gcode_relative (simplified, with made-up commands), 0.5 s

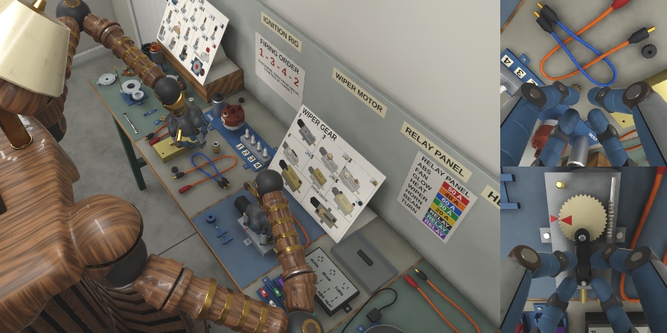R 533 -187 64, 1 3 -100, 70 -72 -1, 31, tips 0 -25 179, 25 0 179, 2 26 179, -25 0 179. L 522 222 159, 24 -1 -97, -97 -9 -24, 22, tips 0 20 179, 20 0 179, 0 -21 179, -21 0 178. Base. Camera 76 -760 1338, 35 51 -78, 81 -58 -1

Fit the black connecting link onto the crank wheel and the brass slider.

T1 G91 G1 X-0.9 Y-2.1 Z17.9 A0.0 B0.0 C0.0 S32.7
T1 M100 (middle) -2.6 -0.7 0.6
T2 G91 G1 X-1.6 Y8.5 Z-3.9 A-0.8 B0.7 C3.5 S37.5
T2 M100 (thumb) 0.0 8.0 0.0
T2 M100 (index) 7.9 0.0 0.0
T2 M100 (middle) 0.0 -7.9 0.0
T2 M100 (ring) -7.9 0.0 0.0
